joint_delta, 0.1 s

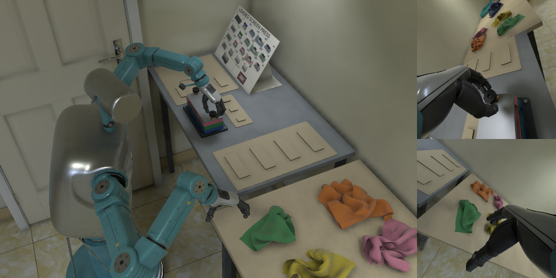R joints 127 84 -79 123 86 -87 39, 474 -370 194, 0 0 -100, 100 0 0, 96, tips 15 -12 123, 21 106 124, 4 106 125. L joints 127 63 -103 107 101 -57 -1, 556 247 111, -1 1 -100, -72 69 1, 38, tips 15 -20 124, 24 -73 125, 6 -74 125. Torso joints 158. Base. Camera 273 -1202 1318, 13 72 -68, 98 -20 -2

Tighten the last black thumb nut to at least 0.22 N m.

R501500501500500499500500 L555492448587309476874501t500499500i500500500 B500500500
